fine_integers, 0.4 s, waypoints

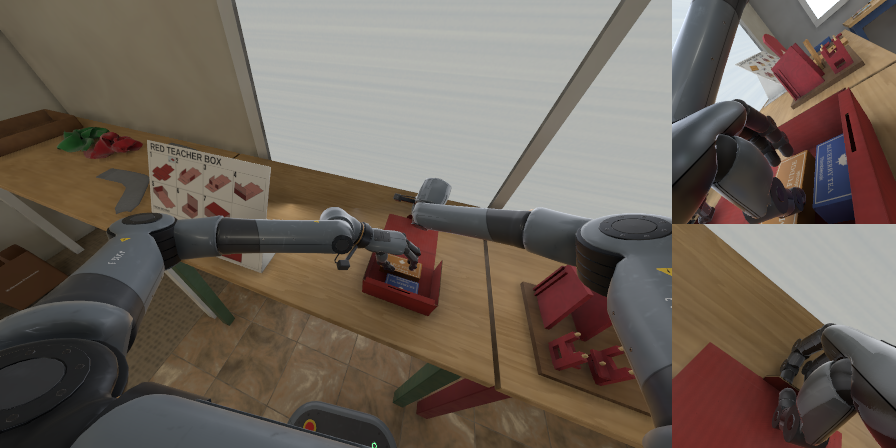R 739 -146 0, -3 0 -100, 98 -19 -3, 0, tips 18 40 105, 25 56 107, 6 43 69, -13 40 62. L 497 -87 54, 6 -42 -90, -13 89 -43, 34, tips 17 -22 123, 26 -73 125, 6 -73 125, -13 -40 67. Base. Head 11 46. Camera 128 16 564, 68 14 -72, 20 -98 0
73920,-14613,5,-24123,-19805,299,0,1808,4023,10470,2477,5574,10740,560,4322,6926,-1322,4048,6220,49704,-8705,5371,-2252,30278,-6766,3444,1719,-2161,12325,2586,-7252,12458,560,-7257,12458,-1309,-4014,6687,0,0,0,2000,7993

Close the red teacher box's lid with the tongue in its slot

73869,-14548,-183,-24082,-19840,319,0,1854,4421,10392,2375,4758,10417,560,4340,6538,-1325,4112,5859,49870,-8643,4727,-2236,30271,-6786,4438,1380,-1235,12408,2578,-7270,12461,560,-7222,12488,-1313,-4020,6627,-3,0,-2,2009,7993
